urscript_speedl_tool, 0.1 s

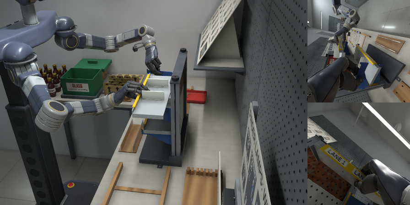R -53 609 1151, 97 20 -16, 20 -98 3, 2, tips 15 37 124, 20 55 125, 3 54 125, -12 52 121, -27 57 109. L 2 653 1455, 54 82 -20, 35 0 94, 0, tips 15 -41 123, 23 -52 125, 6 -51 125, -10 -43 55, -22 -42 51. Base. Camera 912, -2 50 87, 100 4 0

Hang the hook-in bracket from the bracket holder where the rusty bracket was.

speedl(in_tool([-0.005, -0.001, 0.001, 0.00, 0.00, 0.00]), a=5) # right
rq_move(255) # right
set_thumb([0.000, 0.000, 0.000]) # right
set_index([0.000, 0.000, 0.000]) # right
set_middle([0.000, 0.000, 0.000]) # right
set_ring([0.000, 0.000, 0.000]) # right
set_little([0.000, 0.000, 0.000]) # right
speedl(in_tool([-0.055, -0.070, 0.036, 0.00, 0.00, 0.00]), a=5) # left
rq_move(255) # left
set_thumb([0.000, 0.000, 0.000]) # left
set_index([0.000, 0.000, 0.000]) # left
set_middle([0.000, 0.000, 0.000]) # left
set_ring([0.000, 0.000, 0.000]) # left
set_little([0.000, 0.000, 0.000]) # left
set_base([0.000, 0.000, 0.00])
